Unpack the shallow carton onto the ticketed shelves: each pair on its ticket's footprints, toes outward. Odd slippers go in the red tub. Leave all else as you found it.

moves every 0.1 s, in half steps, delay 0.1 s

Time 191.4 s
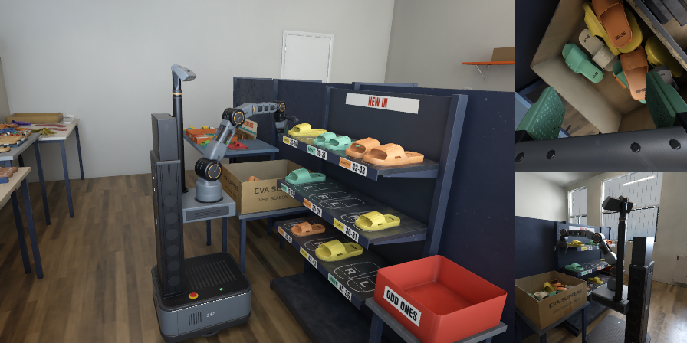C516 R544590774524595522480527406094e470551707

R514624532476470506500
R514628526482472506500
R516630518486478506500
R516630512490482506500
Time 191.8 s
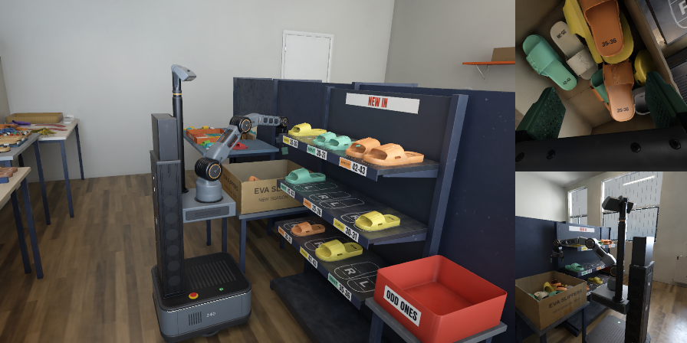C516 R547617782517598509501509400094e478563718

R516630506494486506500
R514630500496490504500
R512622496498494502500
R510608494
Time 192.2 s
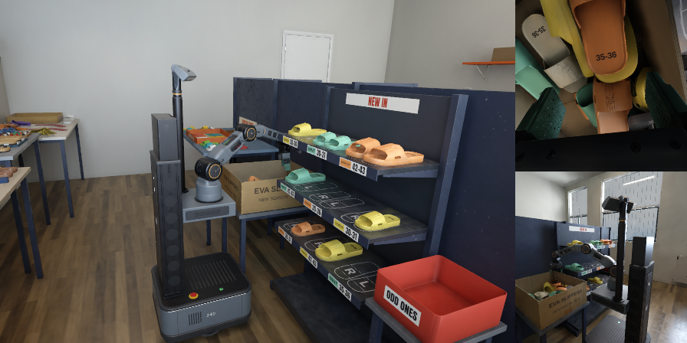C516 R550646783512599504512503401094e485575724

R508584496500498500500
R504564498
R502534500500500500500
hold
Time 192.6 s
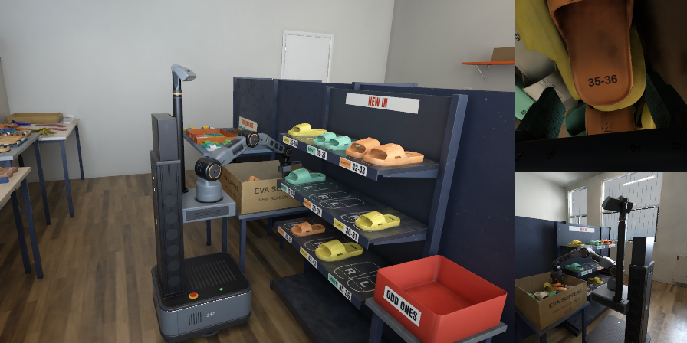C516 R552665783512599504514502401094e489583727

hold
hold
R498522502
R494544504500502500500
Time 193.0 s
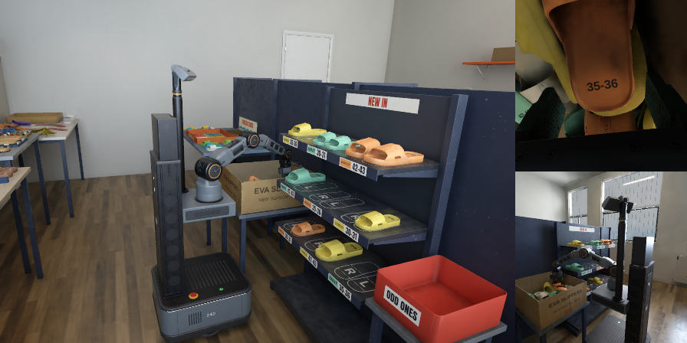C516 R552667783512599504513502401094e489584727

R496550504
R500542502
R502534502
R502530502
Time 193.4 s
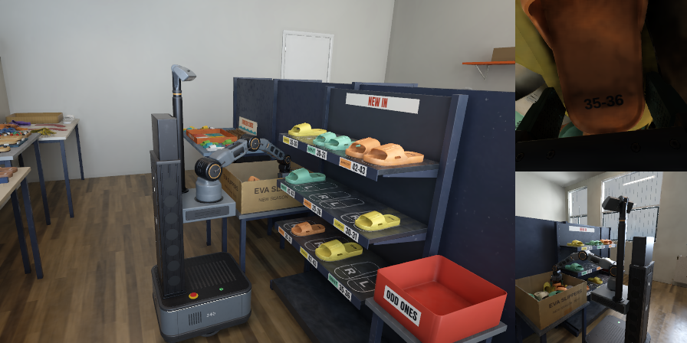C516 R551677783511599504513502401094e491589729

R502518502
R502510500
R502504500502500498500
R502502500502500498460
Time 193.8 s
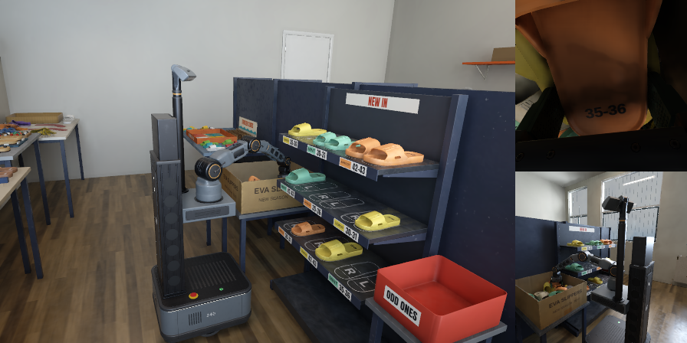C516 R551679783511599503512502401094e491592730

R502502500502498498460
R502502500502498500460
R502502502500500500460
R502502502500500500460
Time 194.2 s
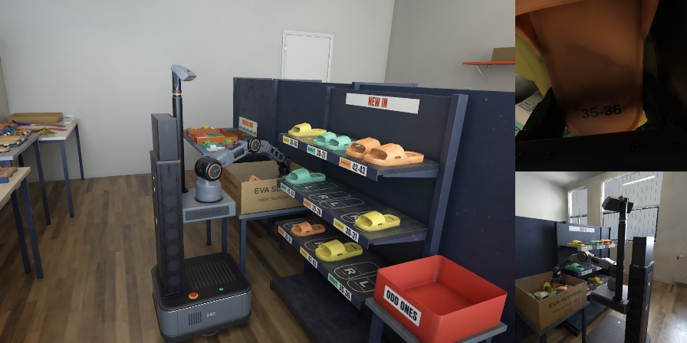C516 R551679783512599504512502401083e491591729

R502502502502500500490
R502498500502500500490
R500480502500498500490
R496456504
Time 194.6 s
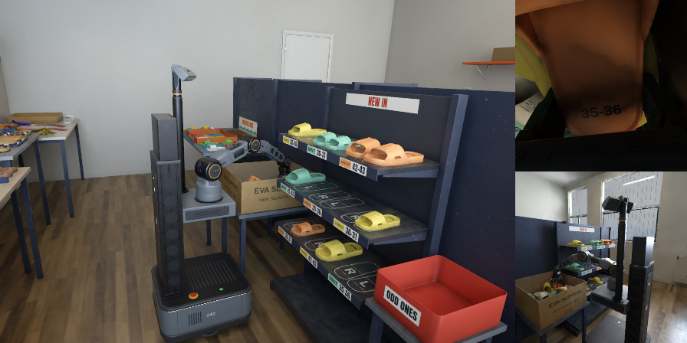C516 R551679783511599503512502401082e491592729

R494436504502500498500
R492434504
R496456502
R498484500
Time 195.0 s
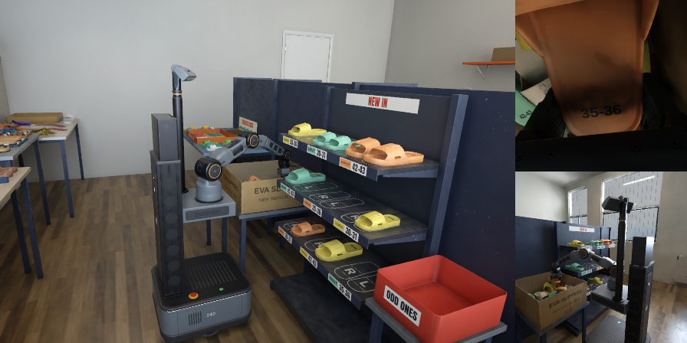C516 R550667784512599504513503401082e489585728

hold
hold
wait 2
R498470502
R494440504
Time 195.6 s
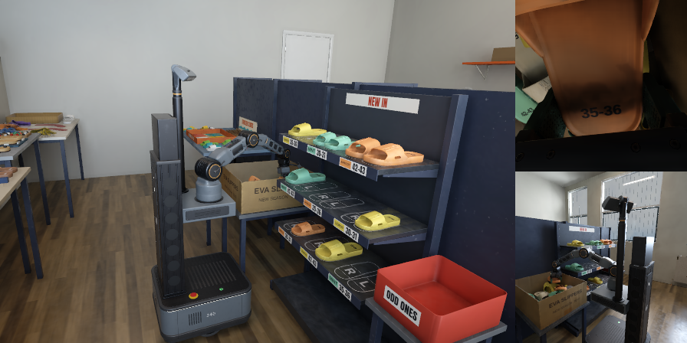C516 R550666784512599504513503401082e488584728

R486418508500500498500
R480414514498498498500
R470406522498496496500
R456404530498496494500
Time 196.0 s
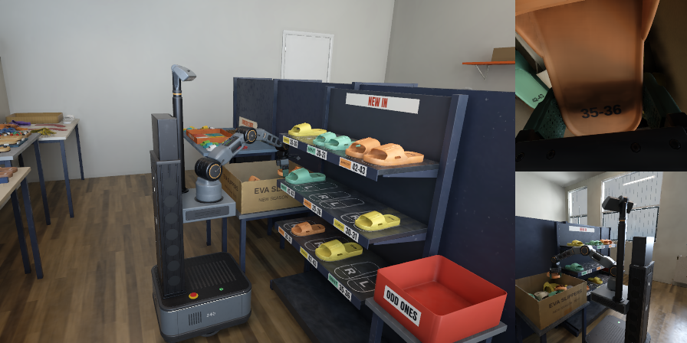C516 R547651786513599504513502401082e485577726

R432418542498494492500
R410438556498490488500
R396468564498488484500
R388492566500488484500
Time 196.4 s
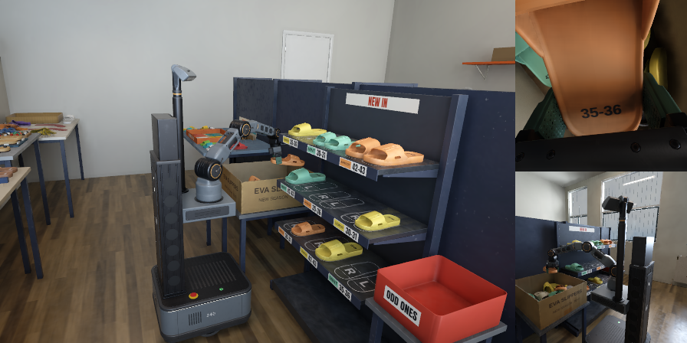C516 R534633795519598503518500402082e474568727

R386512566500488484500
R388524566502488482500
R392540562506486484500
R396554558508486486500
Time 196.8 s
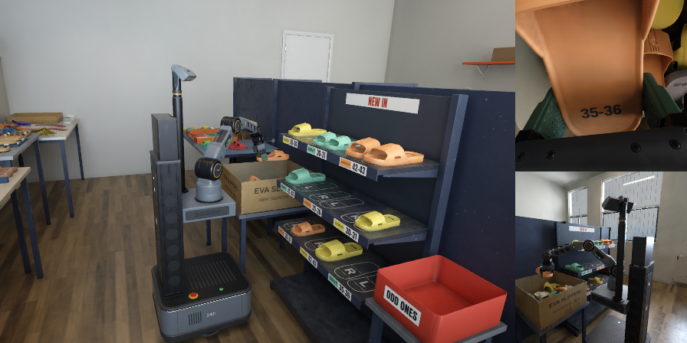C516 R509635809531595505527497404082e461565732

R410576550506488488500
R426600542506490490500
R450618528506492494500
R468624516504494496500
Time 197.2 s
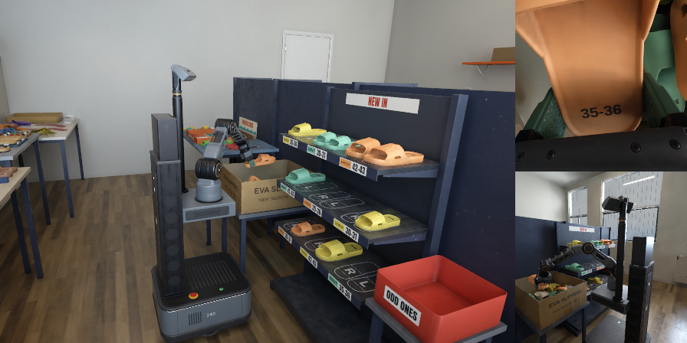C516 R490651820539591512535498406082e452570739

R482620506502496500500
R490608500
R496586496502498500500
R498566498
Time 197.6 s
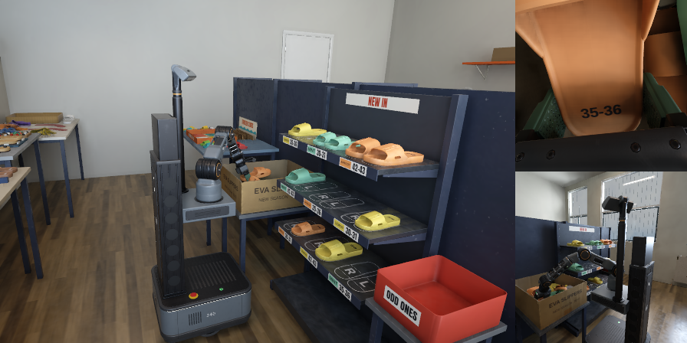C516 R485676822539591515538499407082e451582747

R500534498
hold
hold
hold
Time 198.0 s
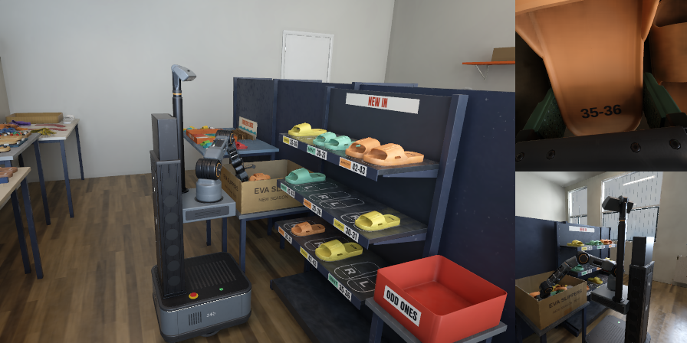C516 R484685822539590516539500408082e452587749

R500526500
R500548500500500502500
R500538500
hold
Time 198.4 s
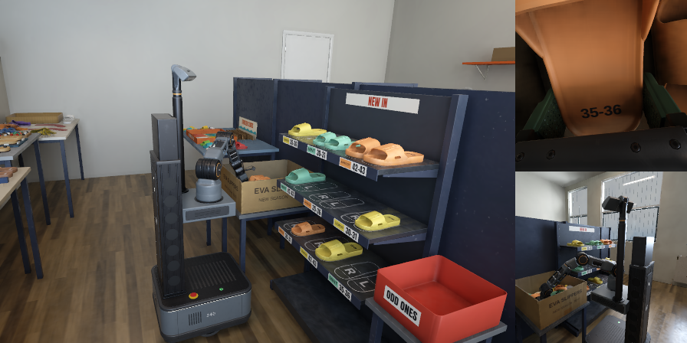C516 R484691822539591516539500408082e452591751

R500498500
hold
hold
R500504500
R500508500502500498500
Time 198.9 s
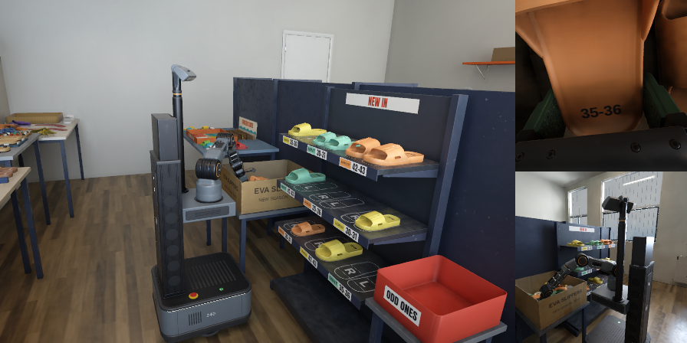C516 R484692822538591516539500408082e452592751

R500510500
R500510498
R500512498
R500512500
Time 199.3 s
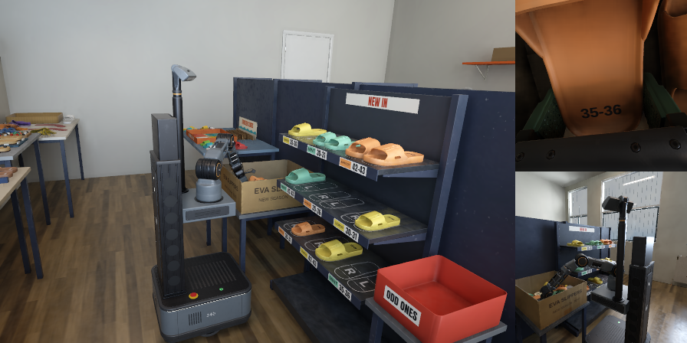C516 R484694822539591517539500408082e452593751

R500510500
R500510500
R500510500
R500510500
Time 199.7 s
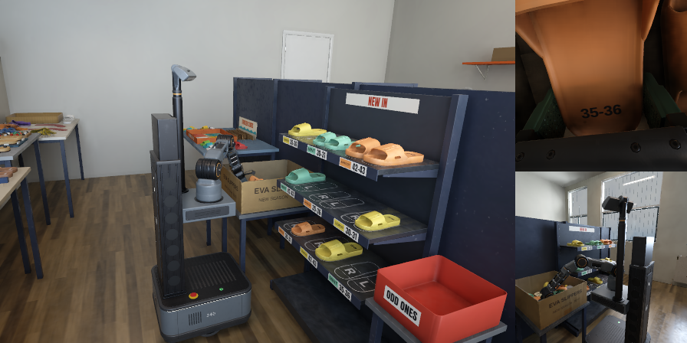C516 R484697822539591517538500408082e452595752

R500498500500500500500
hold
hold
hold
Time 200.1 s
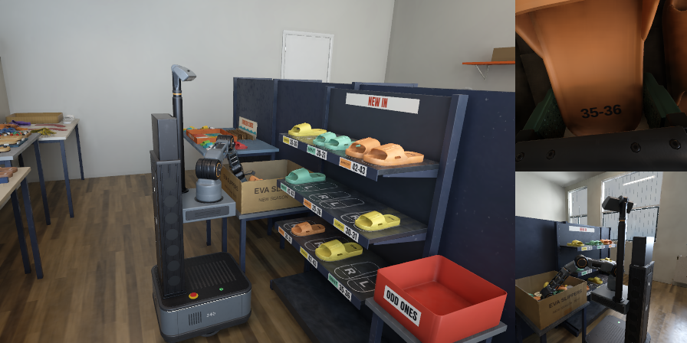C516 R484697822539590517538500408082e452595752

R500500500
hold
R500500500500500500512
hold
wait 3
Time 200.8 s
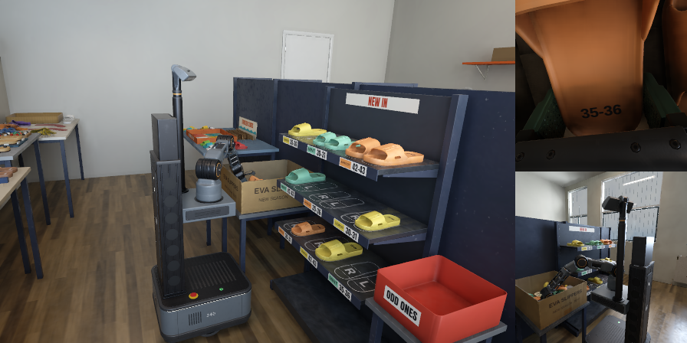C516 R484697822539590517538500408082e452595752

hold
hold
hold
R508480500504510502497
R516458502510522506500
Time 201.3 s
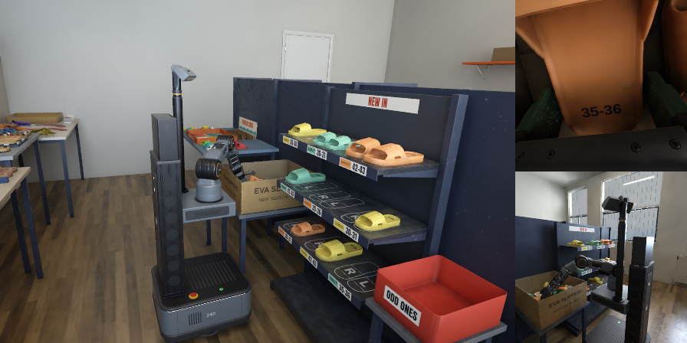C516 R484697822539590517538500408094e452595752

R520442502516528508500
R522438502516532508500
R528428502520542510500
R536422504522550514500
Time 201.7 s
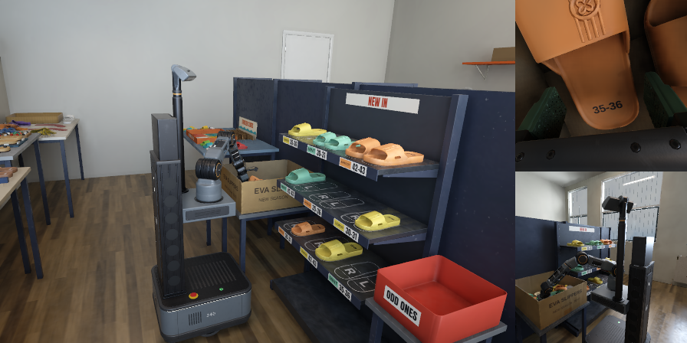C516 R488686822538591518519511403091e454588749

R540428504522560520500
R544442506520568526500
R542460506518568532500
R538474508516566536500
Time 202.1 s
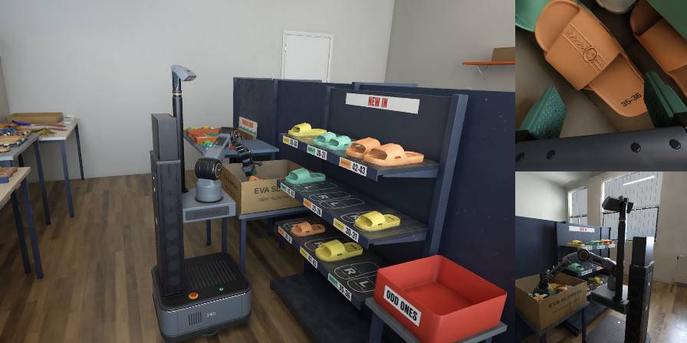C516 R497671823533593517473526407091e458582745

R534492512514564540500
R530508514514560542500
R526520516514550542500
R522524518514540538500
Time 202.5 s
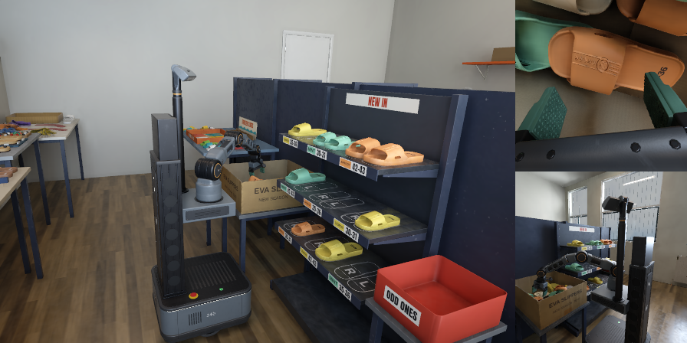C516 R504669826513598516427520435091e467589745

R518526516512532530500
R514522512510522524500
R508512506506512514500
R504504502
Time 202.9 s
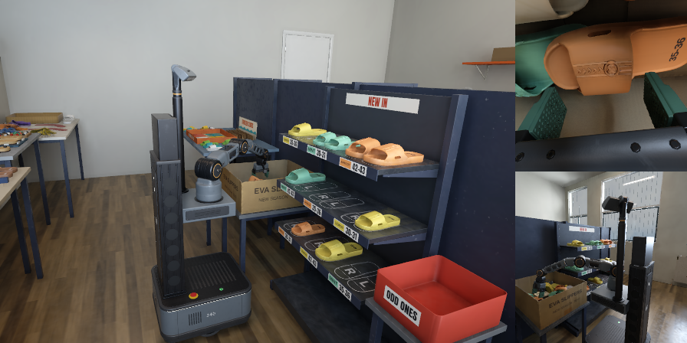C516 R508674829494597524410505457091e473600746

hold
hold
R498506500502500496500
R496510500506502494500
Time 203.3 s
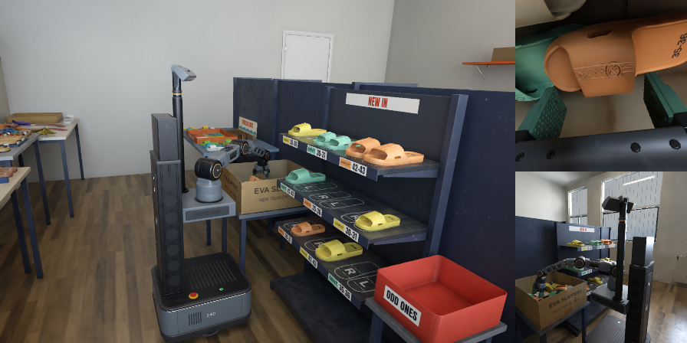C516 R508674829492597525409503459091e474601746

R494516498508504490500
R492520498508504490500
R494524502506502494500
R498528506504500496500
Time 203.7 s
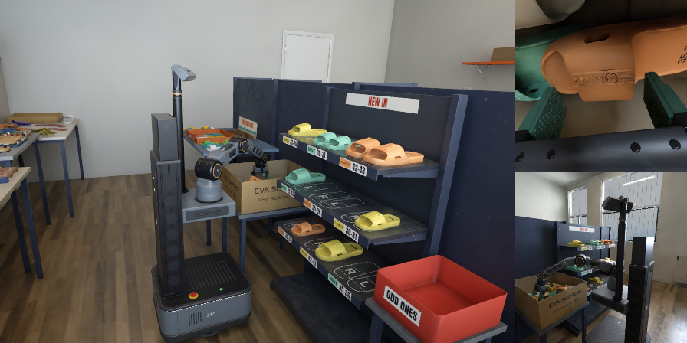C516 R507678829499596530409511461091e472596745

R500528508
R500522506500500500500
R500514504
hold
